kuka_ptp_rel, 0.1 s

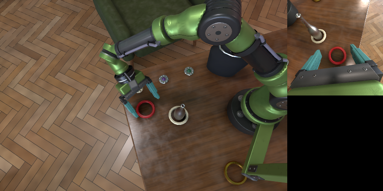R joints -11 47 6 81 -15 104 -4, 358 172 68, -61 21 -76, 33 94 0, 94. Camera 230 342 675, 23 -30 -93, -88 -48 -6

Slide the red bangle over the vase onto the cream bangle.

PTP_REL {A1 -0.05, A2 0.87, A3 -0.07, A4 0.07, A5 0.53, A6 -1.20, A7 0.22}
